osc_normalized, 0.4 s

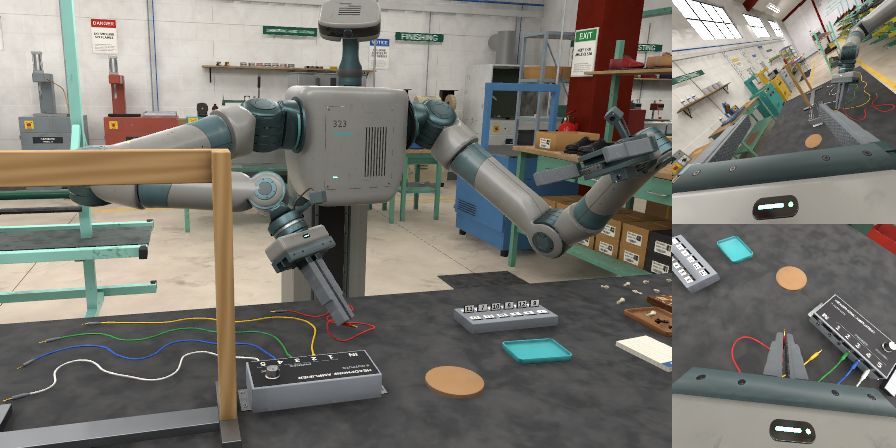R 582 -228 57, 55 36 -75, 56 -83 0, 6. L 681 154 318, 23 -97 -7, -89 -18 -42, 128. Camera 1429 -586 439, -90 36 -23, 37 93 2

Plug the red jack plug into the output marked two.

[0.046, -0.194, -0.007, 0.005, 0.004, -0.455, 1.00, 0.000, 0.000, 0.000, 0.000, 0.000, 0.000, -1.00]
